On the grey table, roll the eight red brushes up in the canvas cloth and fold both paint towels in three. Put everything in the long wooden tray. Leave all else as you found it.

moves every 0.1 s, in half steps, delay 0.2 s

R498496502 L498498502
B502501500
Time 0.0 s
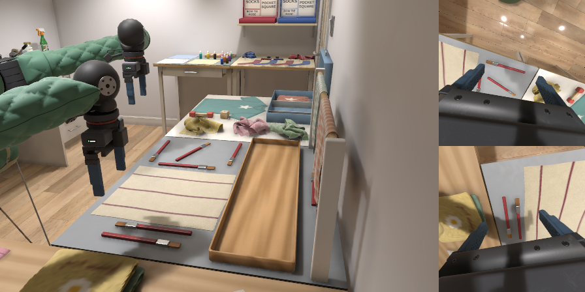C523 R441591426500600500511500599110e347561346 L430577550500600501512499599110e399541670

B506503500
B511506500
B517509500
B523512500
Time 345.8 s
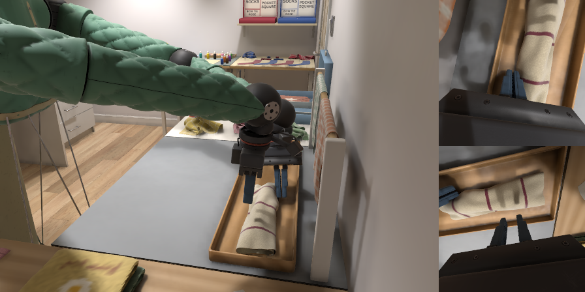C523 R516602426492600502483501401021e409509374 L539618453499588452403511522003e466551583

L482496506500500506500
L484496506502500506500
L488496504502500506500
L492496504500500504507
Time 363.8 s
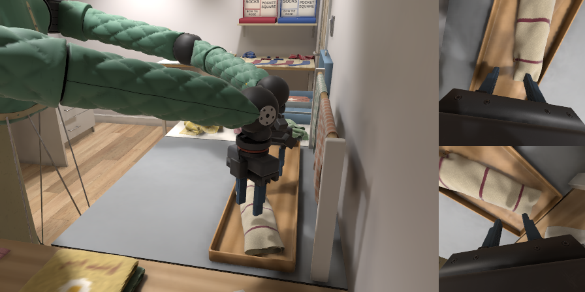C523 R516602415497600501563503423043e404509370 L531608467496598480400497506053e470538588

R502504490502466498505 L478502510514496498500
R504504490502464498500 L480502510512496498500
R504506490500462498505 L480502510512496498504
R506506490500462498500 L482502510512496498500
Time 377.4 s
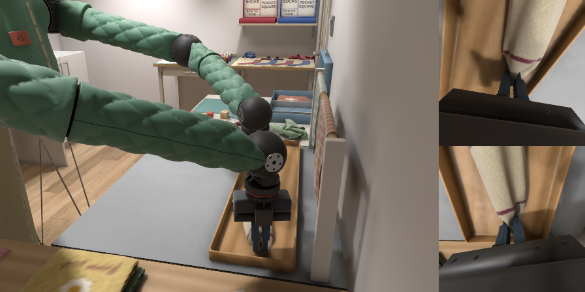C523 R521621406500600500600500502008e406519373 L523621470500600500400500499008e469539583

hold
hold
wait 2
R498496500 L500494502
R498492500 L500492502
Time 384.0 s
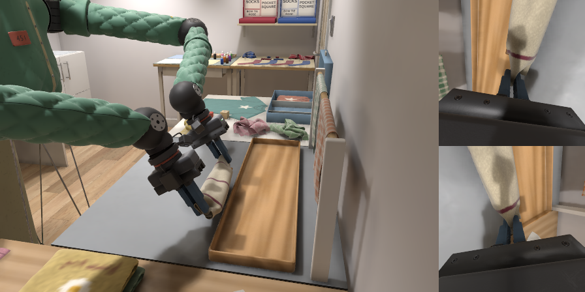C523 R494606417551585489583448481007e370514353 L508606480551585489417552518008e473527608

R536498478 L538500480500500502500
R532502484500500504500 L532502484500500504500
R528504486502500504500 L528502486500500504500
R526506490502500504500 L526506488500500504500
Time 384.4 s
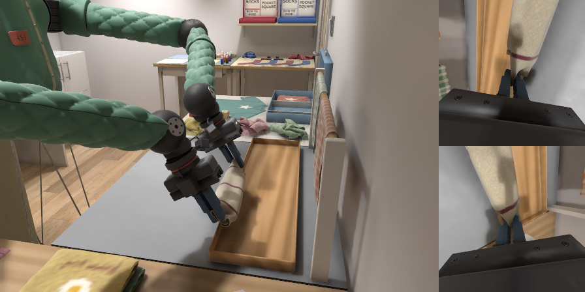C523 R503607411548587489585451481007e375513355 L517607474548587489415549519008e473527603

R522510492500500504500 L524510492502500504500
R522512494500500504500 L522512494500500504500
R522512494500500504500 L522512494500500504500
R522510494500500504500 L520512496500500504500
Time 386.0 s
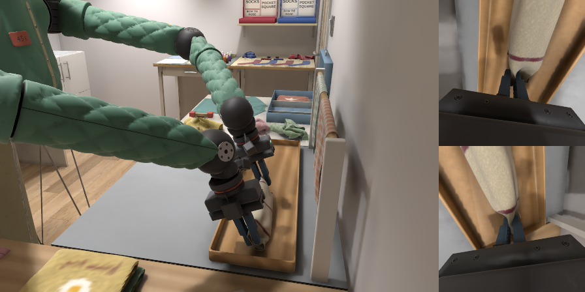C523 R519618407537592492590462480007e391516363 L533618469537593492410538520008e471534590

hold
L498496502
hold
hold
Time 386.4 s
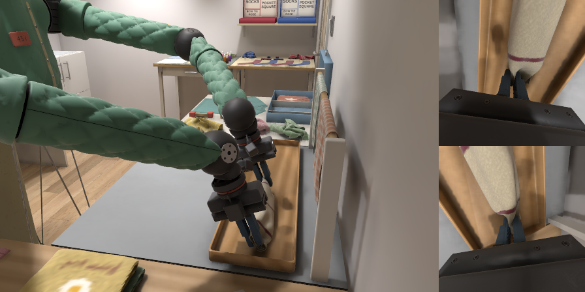C523 R519618407537593492590462480007e392516363 L533618469537593492410538520008e471534590

hold
L498496502500500500508
hold
R498496502500500500510 L498496502500500500510
R498494502
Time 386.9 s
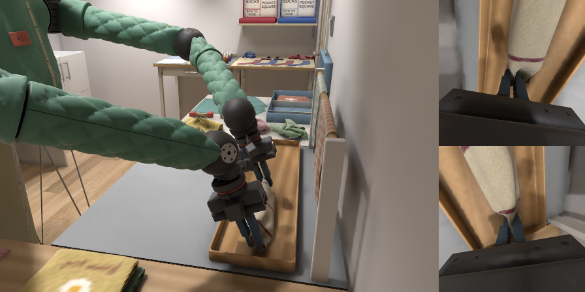C523 R519619407537593492590462480007e392516363 L533618469537593492410538520010e471534590

L498494502
hold
R498496502500500500509 L498494502498500500508
R498494502
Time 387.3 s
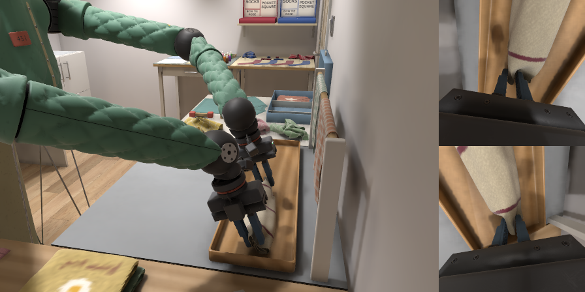C523 R519618407537593492590462480017e392516363 L533618469537593492410538520018e471534590

R498492500 L498494502500500500503
R496488500 L498490504
R494484498498500500504 L498484506
R494478498 L496478510
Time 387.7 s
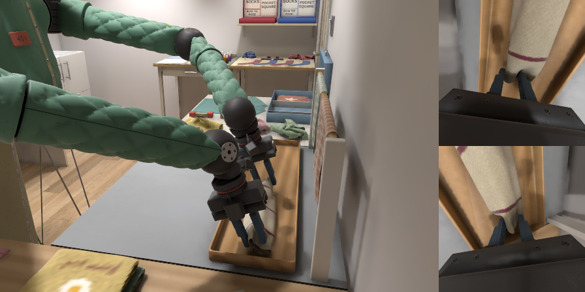C523 R519618407537593492590462480026e392515363 L533617469537593492410538520029e471534590

R494474498 L496474512500500500503
R492472500 L496472514
R492468502500500500504 L494468518
R494464506 L492464526498500498500
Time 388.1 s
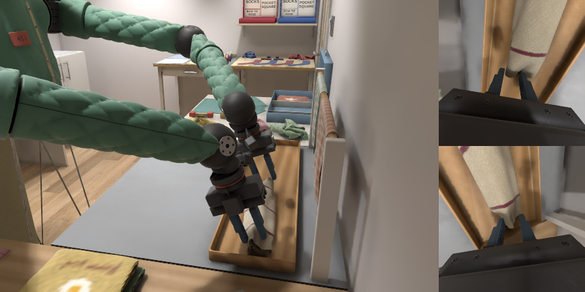C523 R518613406537593492590462480030e390514362 L533613471537593492410538520032e472531593

R494458512 L490460538498500496505
R492452520 L486456550498500494500
R492448526500500500505 L486450558500500494500
R494446530e516486508 L486446564500500492500
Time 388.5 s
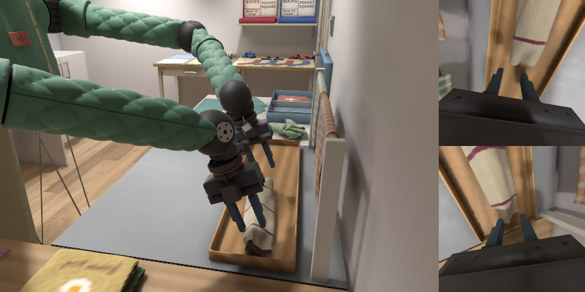C523 R517606408537593492590462480034e388511361 L531606478539591491411540520037e473527602

R498446532e520480510 L490446566498500492503
R500450532 L496450568498500492500
R504452532 L504450568498500492500e496474556
R506454536 L508452570498500492500
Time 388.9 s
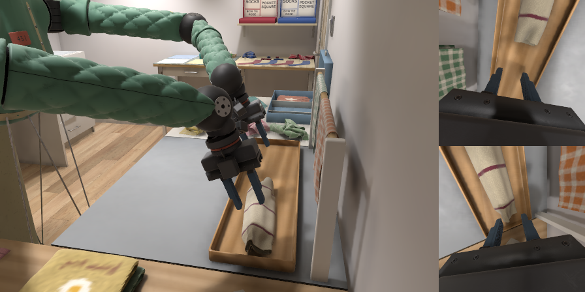C523 R517595414537593492590462480039e389507361 L530595491545589490413546519040e473520617

R508452540 L514450574498500492500
R512452546 L518446582498500492500
R514452548 L516448586498500492500
R516454550 L516448588498500492500
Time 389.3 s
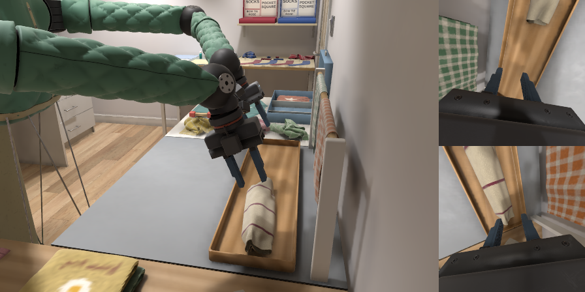C523 R519586421537593492590462480039e392504363 L532586506550586489416551519040e470514633

R516458546 L516452582498500492500
R514462544 L516458574500500494500e482484554
R512470536 L512466558500500494500e486484540
R508478524e530496520 L506474540
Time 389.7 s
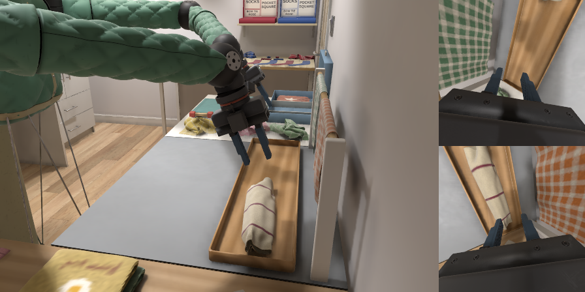C523 R522578431537593492590462480039e398501367 L536576523554583488419556518040e466509648

R502488514e524502516 L502486524
Re518500512 L500490510
hold
hold
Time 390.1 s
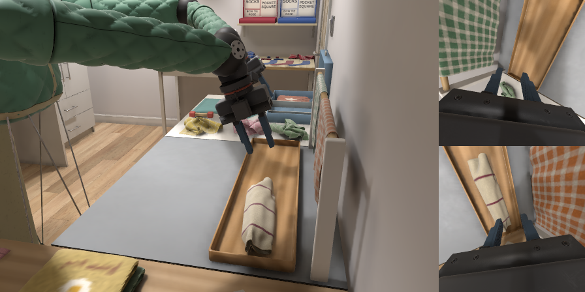C523 R524576434537593492590462480039e400500368 L537573528556582488420557518040e464506653

hold
R502486512 L504488506498500500500
R508476524502500498500 L508478506
R516460540502500496500 L516466510496502500500
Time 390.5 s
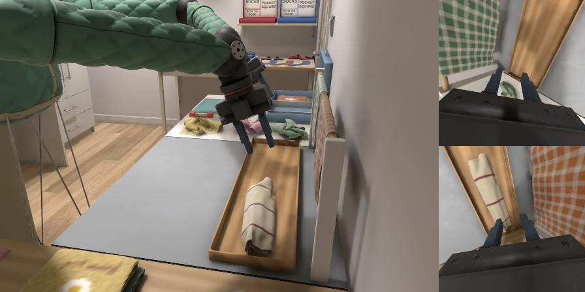C523 R524575435537593492590462480039e400500368 L537573529556582487420557518040e464507654

R520450552504498494500 L522456512496502502500
R528440566504498494500e544482534 L530446514496502504500
R532434572504498492500e550478540 L534440512494504504500
R536434576504496492500 L538442512494504502500
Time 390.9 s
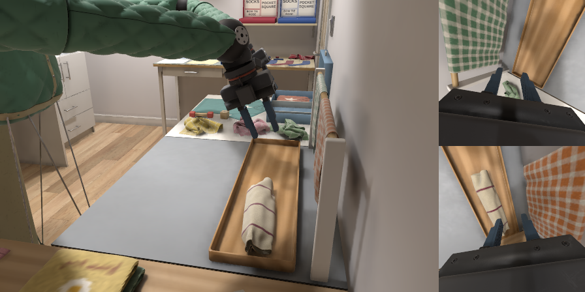C523 R529566444540591495589460480039e405496372 L542565530554583485419556518040e463503655

R536440576506496492500 L538444512494504502500
R538450574506496492500 L538452508494504504500
R538458566506498494500 L538464506494504504500
R538472558504496494500 L538476502496504504500
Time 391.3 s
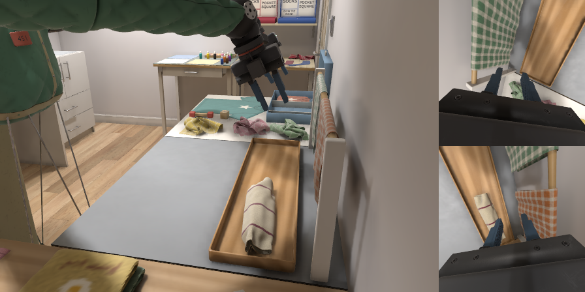C523 R538553461546589500587455480039e414492379 L552553532551583479418555518040e463500656

R542482552504496494500 L540482502496504502500
R550486548506496494500e552504552 L544486500494504504500
R554486548506496494500e552506554 L546488500494504504500
R556486548506496494500 L550486498494504504500
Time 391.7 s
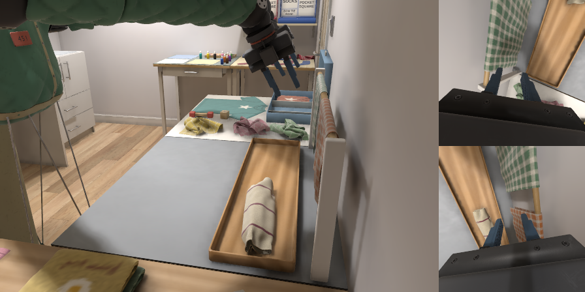C523 R546551470548588503586453481039e422492387 L560551532548584475417553519040e464500653

R556488546506498494500 L550486496494504504500
R554490540504498494500 L544490496494502504500
R546490532504498494500 L536492496496502502500
R534492524 L526492496498502502500
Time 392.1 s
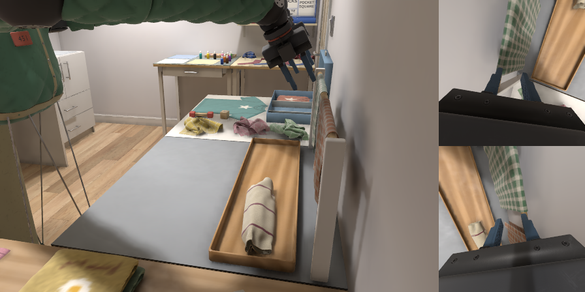C523 R558549479551586508585451481039e430493396 L570549532545585471416551518040e466502648

R520494514502498498500 L516494498
R506494508 L506494500498500500500
hold
R498496502
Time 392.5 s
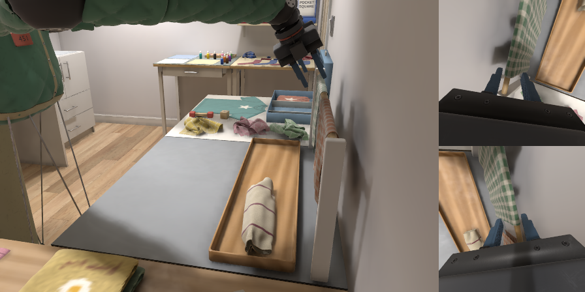C523 R564548483552585510585450481039e433494400 L575548531543585469415550519040e467502645

hold
L498498502
hold
R496498500
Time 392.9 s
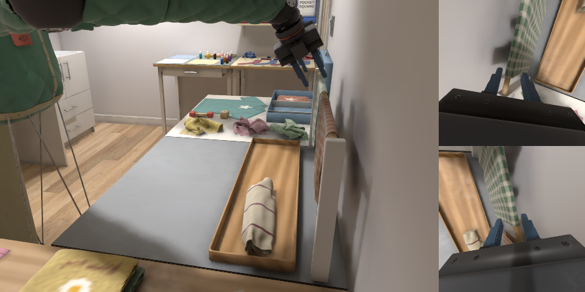C523 R564548483552585510585450481039e433494400 L574548531543585469415550518040e467503645

R496498500 L498498500
hold
hold
hold
R502504500500500500497 L502504500500500500497
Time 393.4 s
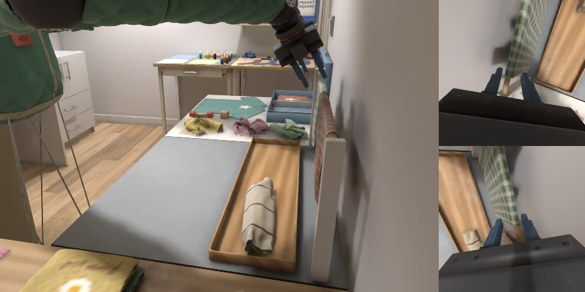C523 R564549483552585510585450481039e433494400 L575549531543585469415550518040e467503645

R508512498 L508512498500500500496
R514522498 L514522496
R516528496500500498496 L518528496
R516526496 L518526496
R510518496 L512518498
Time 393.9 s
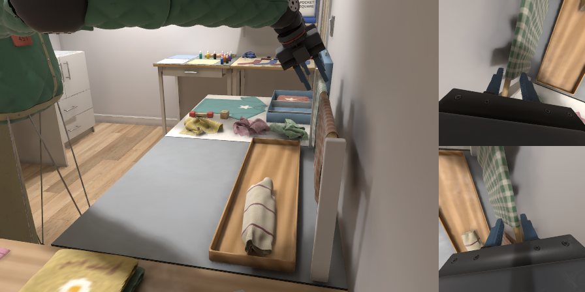C523 R566552482552585510585450481034e434496402 L577552530543585469415550519036e468505642

R502504500500500500500 L504506500
R498498500 L498498502500500498497
hold
R498496502500500500496 L496496502500500500500
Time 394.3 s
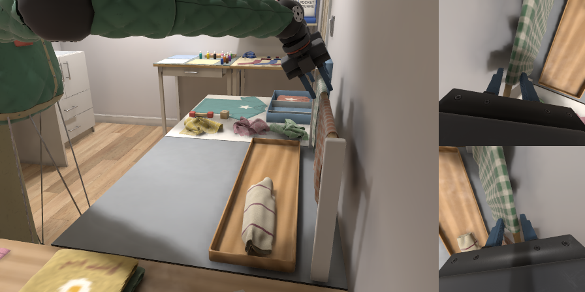C523 R568556481552585510584450481034e435498402 L580556530543585469415550519036e468507641

L498498502500500500496
L500498500
R498498502500500500496 L498498500500500500495
hold
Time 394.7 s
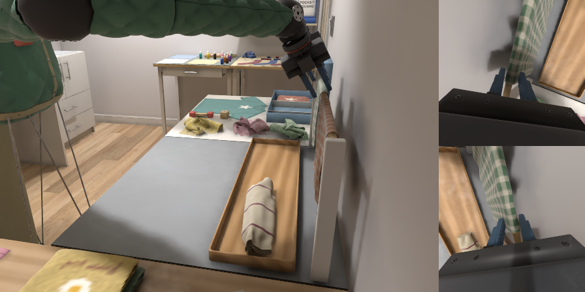C523 R569556481552585510585450481030e435498402 L580556530544584469416550519029e468507641

hold
R496494502498500500496 L498496502500500500496
L498496500
R496496502500500500496 L496496500500500500496
